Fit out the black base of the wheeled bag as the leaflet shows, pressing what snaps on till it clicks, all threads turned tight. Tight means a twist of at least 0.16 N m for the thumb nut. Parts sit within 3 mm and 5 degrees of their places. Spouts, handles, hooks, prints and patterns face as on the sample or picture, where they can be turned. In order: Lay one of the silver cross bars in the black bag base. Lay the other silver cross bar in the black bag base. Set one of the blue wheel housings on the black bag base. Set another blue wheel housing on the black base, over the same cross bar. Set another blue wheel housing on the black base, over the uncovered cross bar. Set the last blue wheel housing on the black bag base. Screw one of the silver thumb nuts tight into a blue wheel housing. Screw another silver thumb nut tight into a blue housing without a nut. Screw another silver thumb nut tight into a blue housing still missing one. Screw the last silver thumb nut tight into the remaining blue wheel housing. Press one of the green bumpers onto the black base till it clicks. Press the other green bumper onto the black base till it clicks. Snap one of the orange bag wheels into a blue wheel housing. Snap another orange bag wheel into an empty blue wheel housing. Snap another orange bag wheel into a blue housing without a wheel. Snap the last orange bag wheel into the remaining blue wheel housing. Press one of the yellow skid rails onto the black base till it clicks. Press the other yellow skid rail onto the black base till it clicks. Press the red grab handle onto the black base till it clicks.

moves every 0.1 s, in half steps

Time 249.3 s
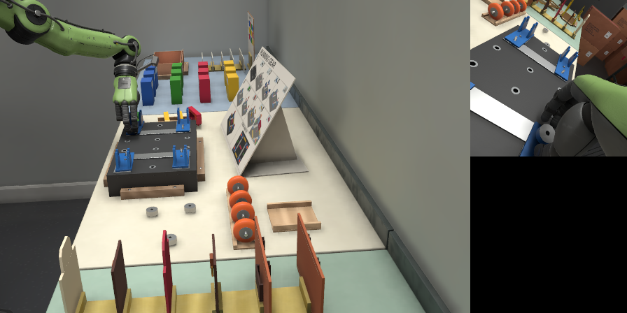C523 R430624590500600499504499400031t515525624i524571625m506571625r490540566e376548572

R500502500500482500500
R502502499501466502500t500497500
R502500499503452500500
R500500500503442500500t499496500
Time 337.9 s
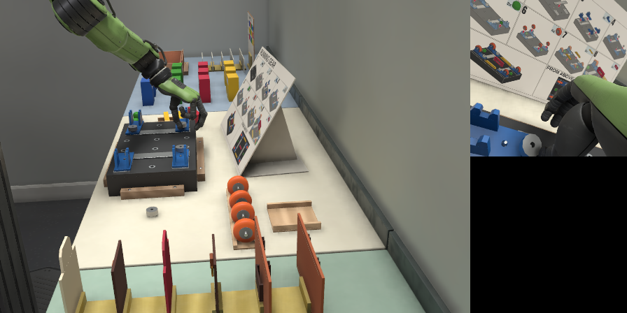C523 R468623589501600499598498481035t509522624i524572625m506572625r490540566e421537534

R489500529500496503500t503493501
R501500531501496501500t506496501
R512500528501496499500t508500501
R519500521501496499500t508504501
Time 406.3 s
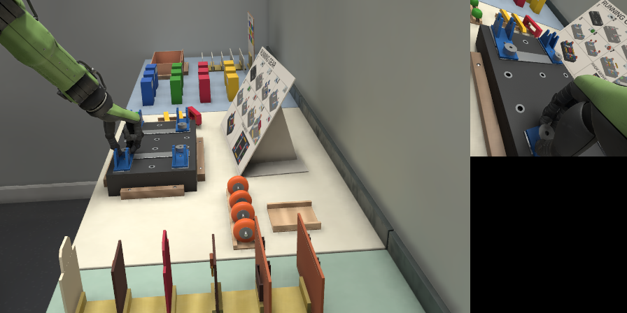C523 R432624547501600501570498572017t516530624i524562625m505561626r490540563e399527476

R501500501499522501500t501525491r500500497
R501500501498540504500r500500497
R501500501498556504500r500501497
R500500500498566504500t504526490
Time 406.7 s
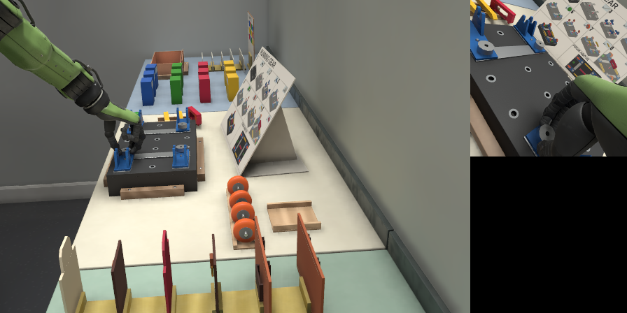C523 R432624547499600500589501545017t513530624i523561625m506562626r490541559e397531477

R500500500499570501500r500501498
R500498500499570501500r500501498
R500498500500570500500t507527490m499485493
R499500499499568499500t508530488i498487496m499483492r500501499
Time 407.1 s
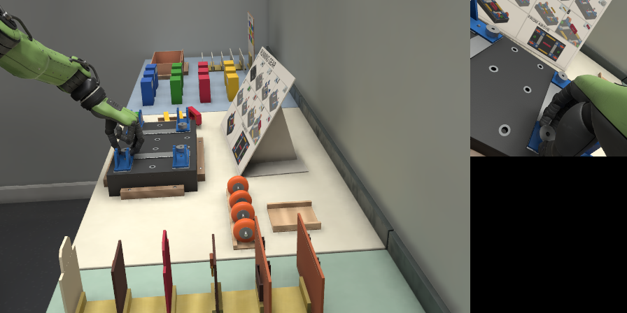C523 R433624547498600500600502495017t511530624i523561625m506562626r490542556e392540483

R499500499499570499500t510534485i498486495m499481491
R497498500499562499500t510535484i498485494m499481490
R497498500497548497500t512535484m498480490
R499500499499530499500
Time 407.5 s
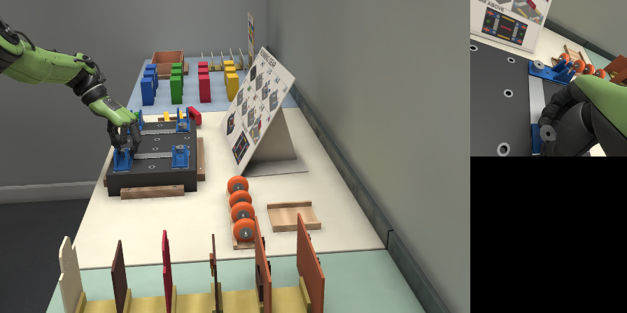C523 R432624547500600500590500456015t509531623i525559624m505562626r490543556e388548491

R499498499499514499500
Rt515534484i495485494m502482491
hold
hold
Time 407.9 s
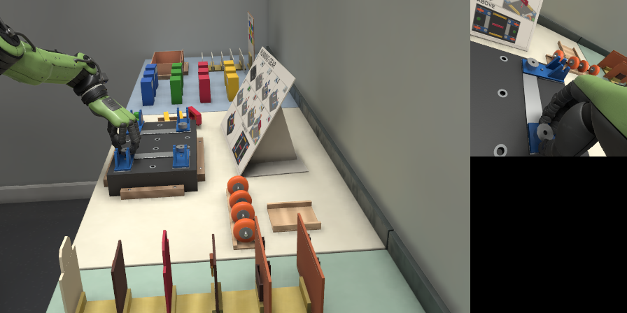C523 R432624546500600499588499453015t512531624i524562625m507560625r490543556e388549493

Rt507520493i498489496m499491496
Rt498503499i501498499m498500500
Rt497500499i501500499m498502500
Rt498499499i501501499m499504500
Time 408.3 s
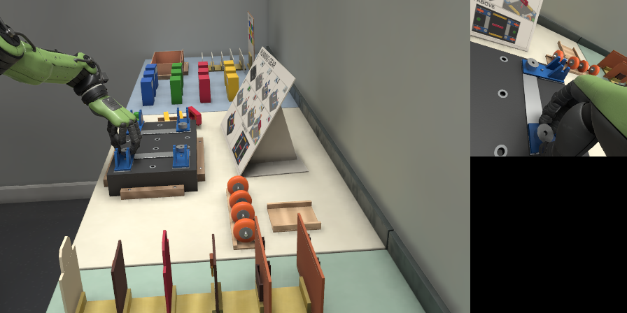C523 R432624547500600499588499453019t510529623i525564625m506562625r490543556e388549493

Rt500498500i501502500m499504500
Rt501494500i500506500m499508500r500499502
Rt503494501i499507501m500507500r500499505
Rt504496501i499504501r500499505
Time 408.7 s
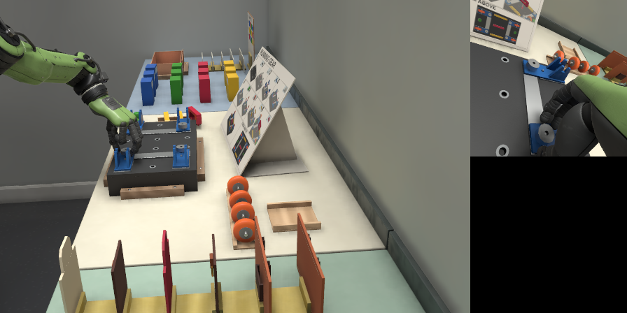C523 R432624547500600499588499453030t511524624i525569625m505569625r490542559e388549493

Ri499501500m501501500r500499506
Rt502500500r500499505
Ri499500500
Rt501501500
Rr500500501
hold
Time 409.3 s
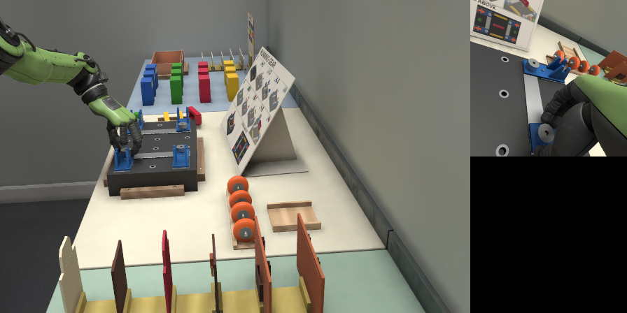C523 R432624547500600499588499453032t514523624i524570626m506570625r490540565e388549493

hold
hold
R500500500500494500500
R500500500501480501500
R500500500501464501500
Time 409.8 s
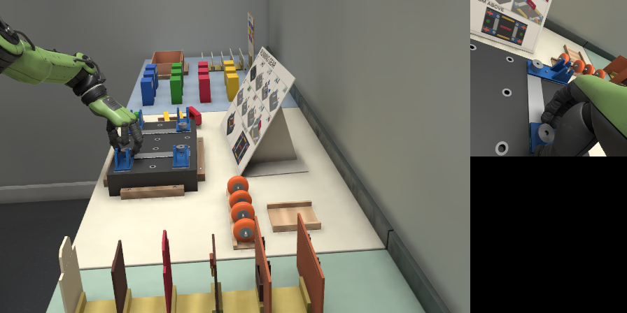C523 R432624547500600500591500459032t515524624i524570626m506570625r490540566e388548491

R500500500500446503500
R500500500500434503500
R499500501501430501500
R499500501501430501500
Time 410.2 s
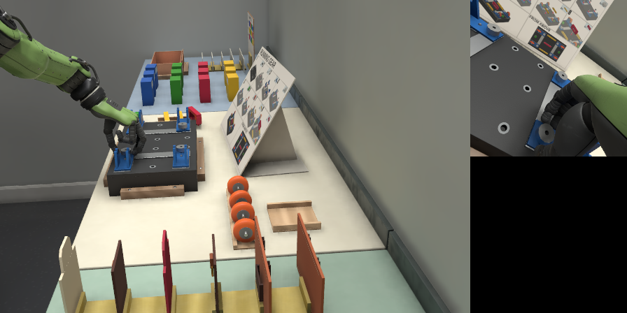C523 R432624547498600499600502509032t515524624i524570626m506570625r490540566e392540483

R499500501501430499500
R499500501501432499500
R497500500503432497500
R497500500503438497500
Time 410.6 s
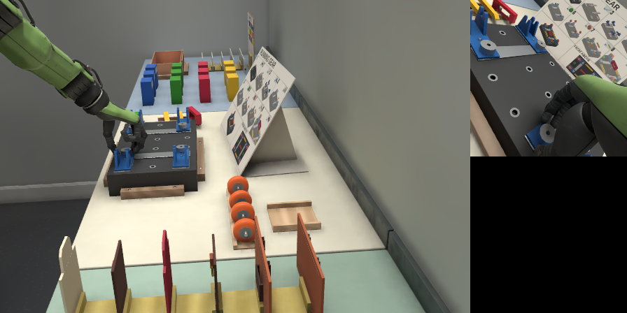C523 R432624547500600499582500557032t515524624i524570626m506570625r490540566e397531477

R500498500503452497500
R500498500503468497500
R499500501501484499500
hold
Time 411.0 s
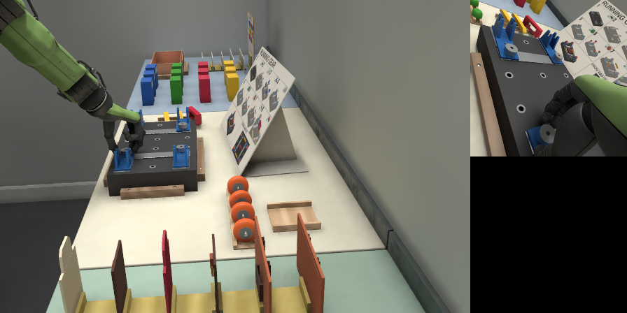C523 R432624547502600501569498572032t515524624i524570626m506570625r490540566e399527476

hold
hold
R503500500500502500500t500504500i500494500m500495500
hold
R503500500t500504500i500494500m500495500
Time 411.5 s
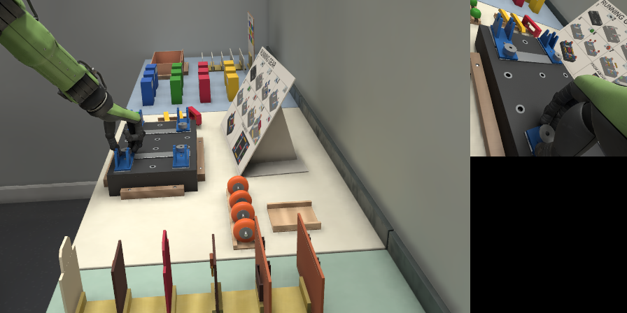C523 R433624547502600501570498572023t515527624i524565626m506566625r490540566e399527476

Rt500504500i500494500m500495500
Rt500499500i500494500m500495500
Ri500499500m500495500
Rt501508498i499495498m500497498
Rt502523493i498489496m500492496r500500497
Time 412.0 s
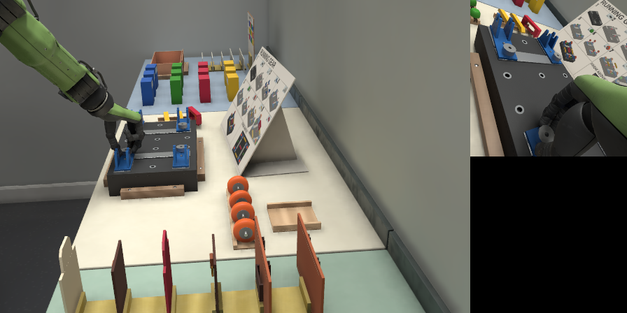C523 R433624547502600501570498572019t515527624i524561626m506562625r490540566e399527476

Rt503528490i498487495m500490494
R500498500500502500500t503526491r500500497
R501498501500514503500i497487495m499489495r500500497
R500498503498530504500r500500497
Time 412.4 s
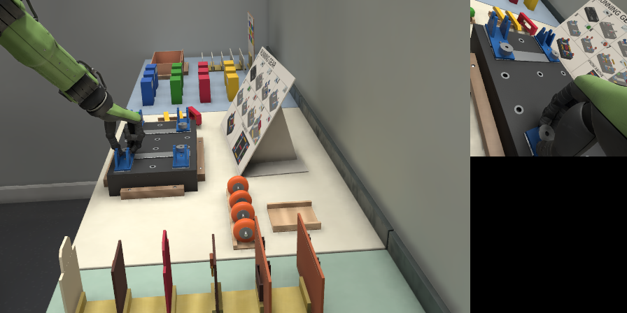C523 R433624547501600501575499567017t514529624i524561625m506562625r490541561e399528476

R501498501497548503500r500500497
R501498499497562503500t506529489i498486495m500487494r500501497
R501498499498570504500t508533487i498484494m500485493
R500500500500572503500t511536484i497482493m500484492r500501498
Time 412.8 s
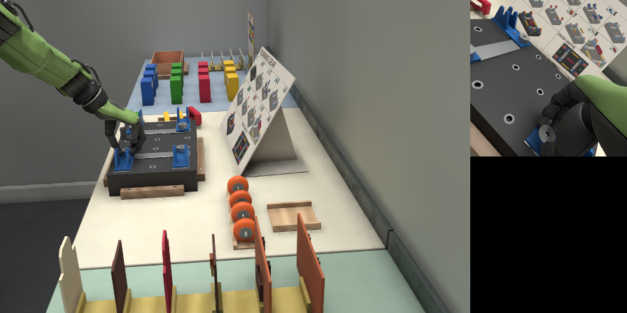C523 R433624547498600500596502527015t508530623i525559625m506561625r490542558e395534479

R500498500500570500500i496483493r500501498
R500498500499570499500t515535484
R500500500499570499500m499483492r500501499
R499500501499568499500t519535484i496486494m498482491
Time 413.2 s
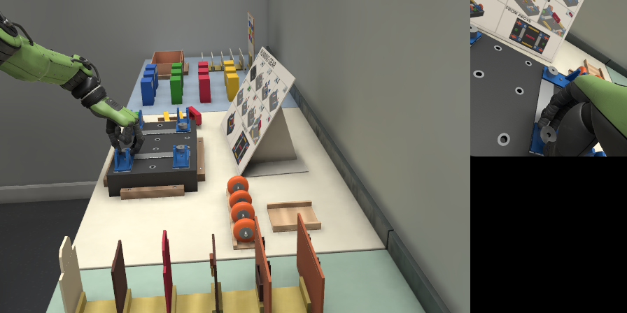C523 R433624547499600501598501482014t505531623i525557624m507563625r490543556e390544486

R497498500497556497500
R497498500497542497500t522535484m498481490
R500500500499522499500
Rt523534484i495485493m501482491
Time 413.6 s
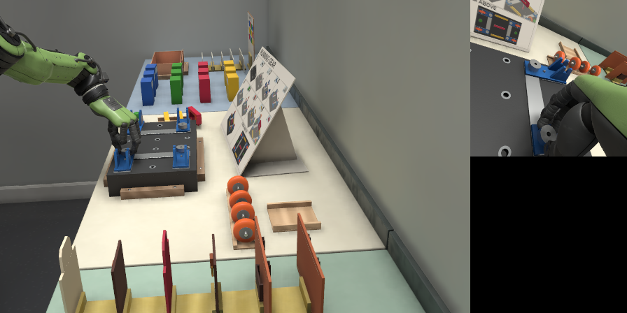C523 R433624547501600500588500453012t505532622i526557625m505562625r490543556e388549493

R499498499500502500500
Rt524534484i495484493
R499500501t516527490i496487495m499486494
R500500506500502500500t504510498i498494498m499498499
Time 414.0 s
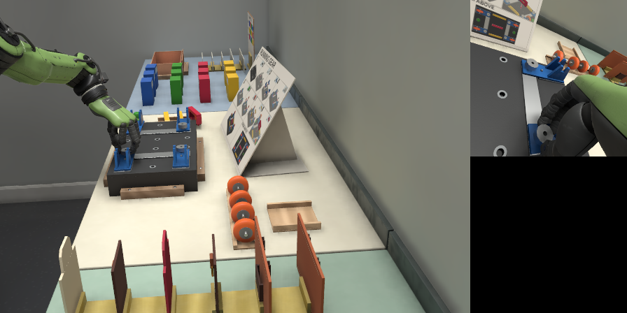C523 R433624546501600500588499453014t508531623i526560625m506560624r490543556e388549493

Rt497500499i500498499m499503501
Rt498499499i500500499m500505501
Rt499498499i500502499m500505500
Rt500497500i500503500m500505500
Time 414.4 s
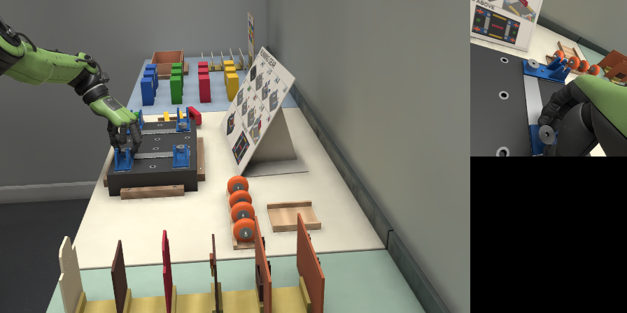C523 R433624547501600500588499452020t505528622i526562625m506565625r490543556e388549493

Rt506493501i500510500m500507500r500498504
Rt508494502i499508501m500504501r500497506
Rt507497501i498505500r500498507
Rt504500501i498501500r500500505
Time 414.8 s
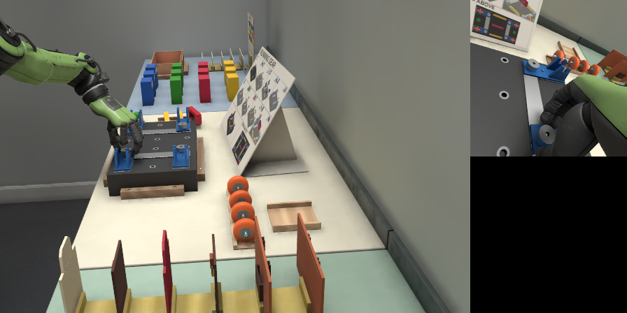C523 R433624547501600500588499452032t513523624i525570625m506570625r490540563e388549493

Rr500500504
Rt502500501
Rt501500500m501500500
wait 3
R500498500500498500500
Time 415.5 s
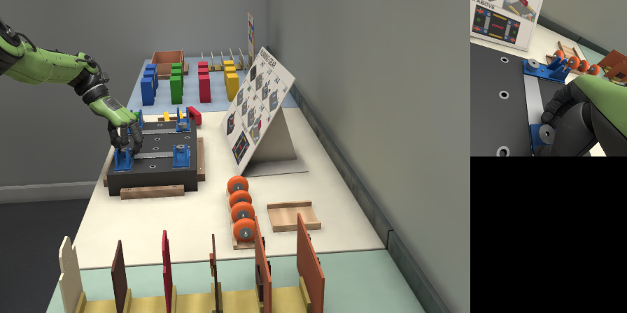C523 R433624547500600500588499453032t515523624i524570625m507570625r490540566e388549493

R500498500500486500500
R500500500501470501500
R500500500500452503500
R500500500500438503500
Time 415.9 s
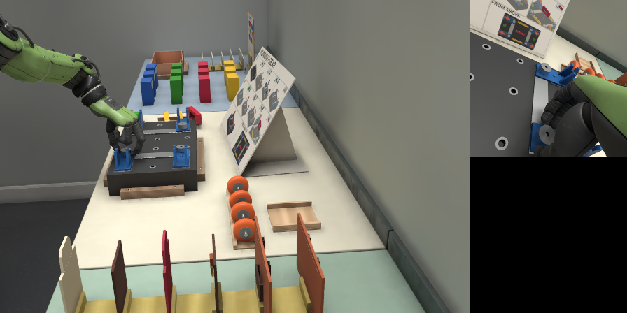C523 R433624547499600499597501477032t515523624i524570625m507570625r490540566e389546489

R500500500501432501500
R499500501501430501500
R499500501500430500500
R499500501501430499500
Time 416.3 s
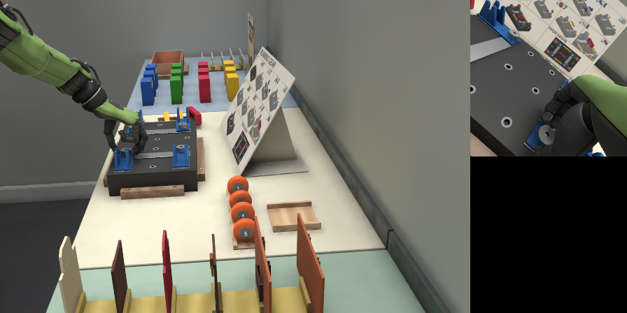C523 R433624547499600499596501529032t515523624i524570625m507570625r490540566e394537480

R500500500503430497500
R500500500503434497500
R497498500503446497500
R499498501503462497500
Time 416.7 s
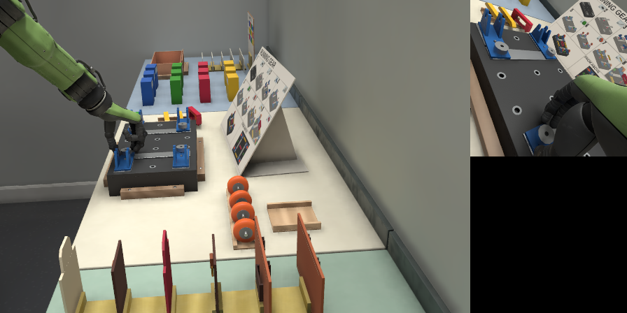C523 R433624547501600500574499567032t515523624i524570625m507570625r490540566e399528476

R499500501501480499500
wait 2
R500500500500500500500
hold
Rt500505500i500496500m500495500
hold
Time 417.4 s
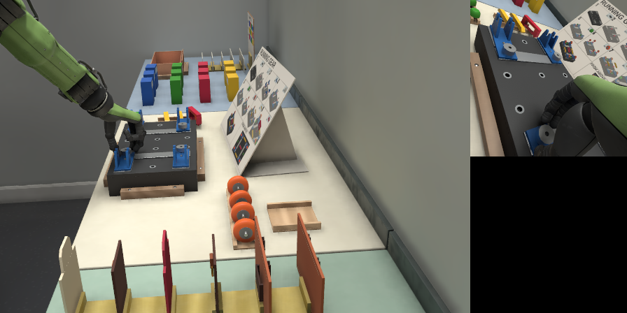C523 R433624547502600501570498572030t515524624i524569625m507569626r490540566e399527476

R499498501500498500500t500505500i500496500m500494500
Rt501500500i500496500m500494500
Ri500496500m500494500
R500500500i500496500m500499499
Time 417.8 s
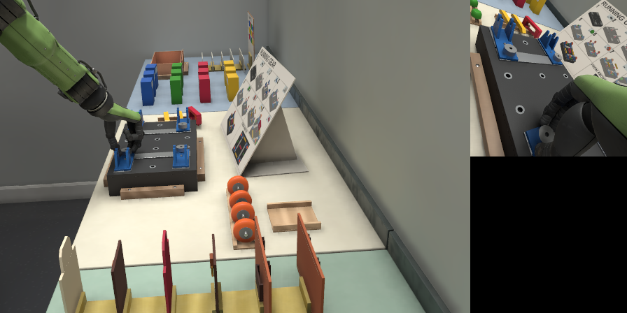C523 R433624547502600501569498572022t515526625i524563625m507563626r490540566e399527476

Ri500496500
Ri500496500
Rt501514496i499495498m499492497r500500499
Rt502524492i498490496m499487495r500500497
R500500500500508500500t502522493
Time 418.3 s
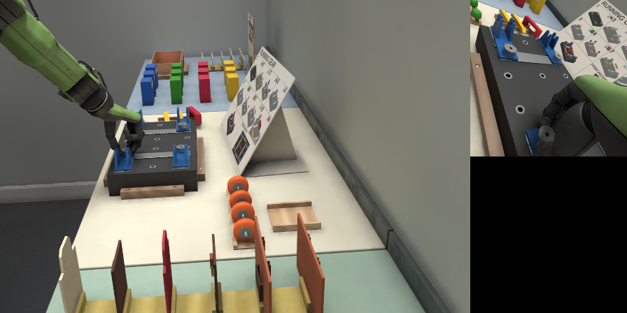C523 R433624547502600501570498572018t516528624i524561625m506562625r490540564e399527476

R500500500500522503500t502524492i498489496m499487495r500500497
R500500500498540504500r500500497
R500500500498556504500t502525492i498489496r500500497
R500500500497566503500t504525491m500487494r500500497
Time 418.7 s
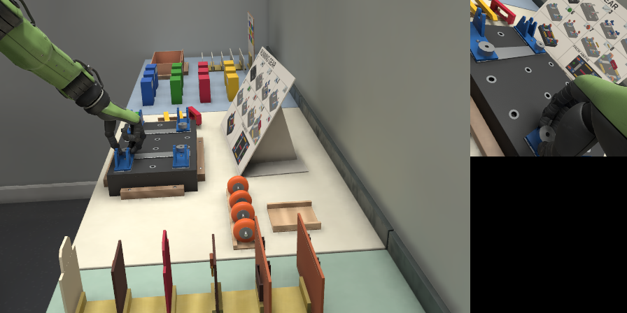C523 R433624547499600500589501545016t511529624i524559624m506562625r490540560e397531477

R501500499499570501500t507528489i497488495m500484492r500501497
R501498499499570501500t510532487i497487495m499482491
R500498497500570500500t513534486m498480490r500501498
R499500499499570499500t516534486r500501498
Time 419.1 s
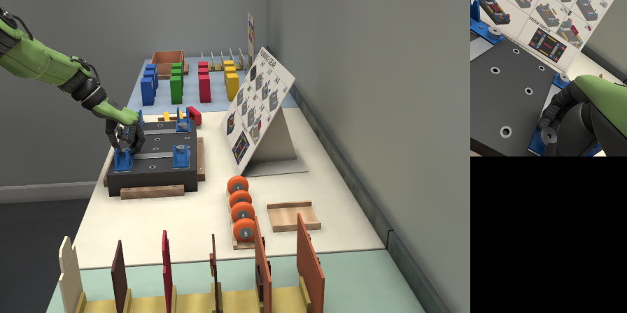C523 R433624548498600501600502496014t503530623i524556624m508562625r490541557e392540483

R497500497499572499500t520534486
R497500497497564497500t522534486m496479490r500501499
R497498503499548499500t522533485i497487494m496482490
R498498507500530497500t522532485i496485493m498485492
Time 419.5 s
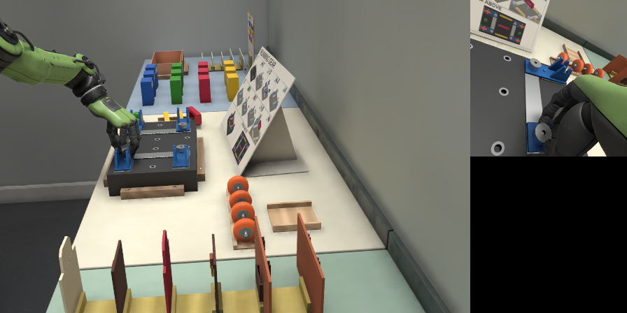C523 R432624546500600500590500456007t507535622i525562625m504551621r490543556e388548491

R501498510501514499500t519529486i496479491m501493496
R505496514t518528487i496477490m501500501
Rt509530487i496479493m500495499
hold
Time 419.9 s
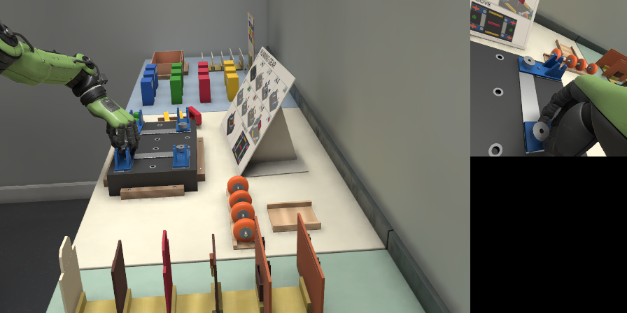C523 R432624545501600499588499452003t509537622i525562625m506548620r490543556e388549492

Rt509526489i496482494m500496499r500500501
R505498517t509511497i499492497m500507502r500499504
Rt508493502i499504499m501518504r500499505
Rt507486503i499508500m501519505r500499505
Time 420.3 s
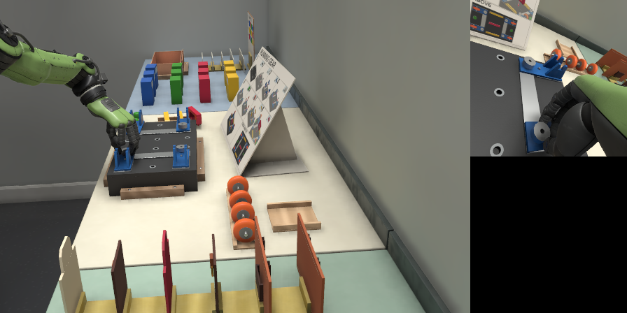C523 R432624545501600499588499452008t508536622i524564626m506554622r490542559e388549492

Rt509485503i499508500m500520504r500499506
R504500507t508489501i500506500m499513502r500499505
Rt502497500i500501499m500504500
Rt499501500i500499500m500498500
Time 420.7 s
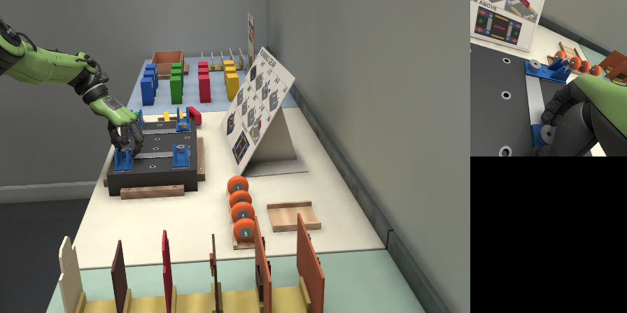C523 R433624548501600500588500453036t517521625i524571625m506573626r490540566e388549493

R499500496i500499500
Rm500498500
R500500503
hold
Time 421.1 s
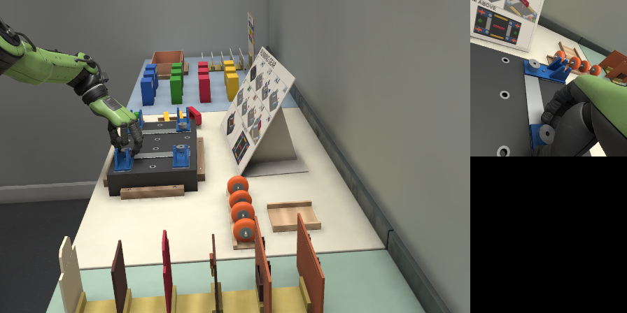C523 R433624547501600500588500453033t516523625i524570625m506571626r490540566e388549493

hold
R499486499499500499500t499499500i500501500m500501500
R501472504497498497500
R510464529497486497500i500501500
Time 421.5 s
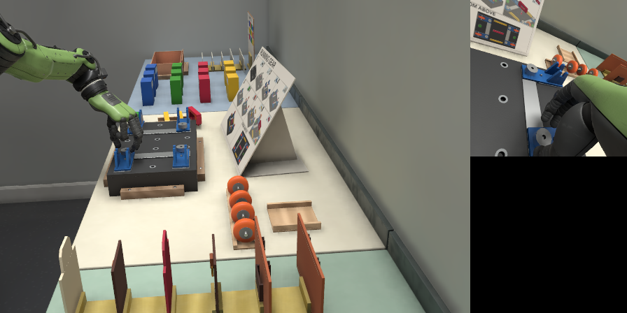C523 R433620548502600499589498455034t515522625i524571625m506571626r490540566e389548492

R516462558497474500500
R523464581499466501500
R527468591499462501500
R527470588499460501500
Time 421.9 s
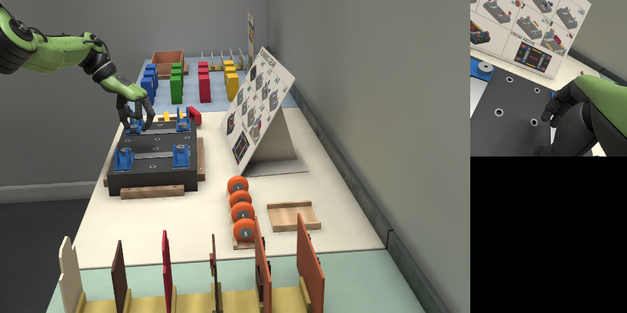C523 R437614563501600498597499475034t515522625i524571625m506572626r490540566e392548500

R524470578497464500500
R519474558499474499500
R512484535499482499500
R506492516
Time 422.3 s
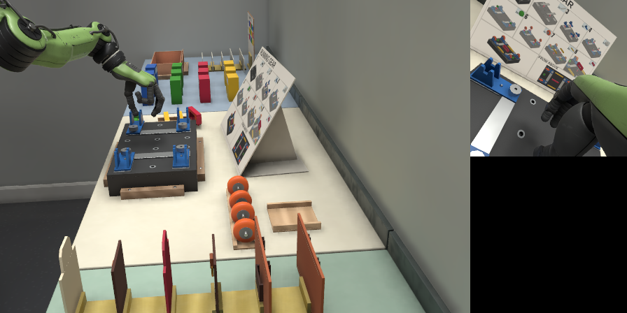C523 R442608576502600497600498497034t515522625i524571625m506572626r490540566e394549507

hold
hold
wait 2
B500500501
B500500511
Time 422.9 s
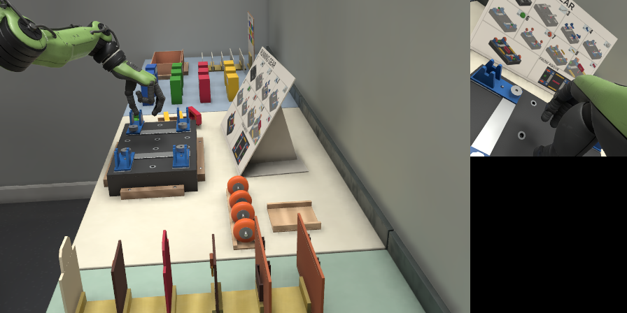C523 R442608576502600497600498497034t515522625i524571625m506572626r490540566e394549508

B500500527
R497500503 B500500541
B500500541
B500500528
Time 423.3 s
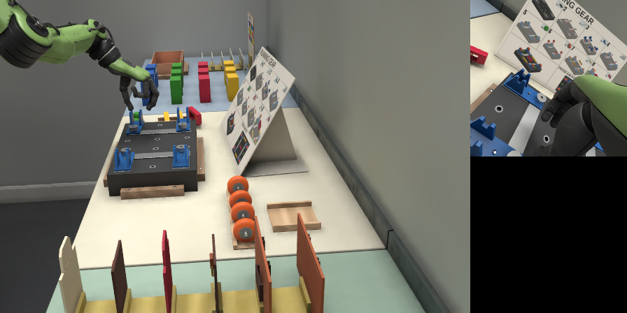C523 R435608590502600497600498507034t515522625i524571625m506572626r490540566e394549517

B502500514
R502498496 B509500517
R502500499 B519501533
B526501548
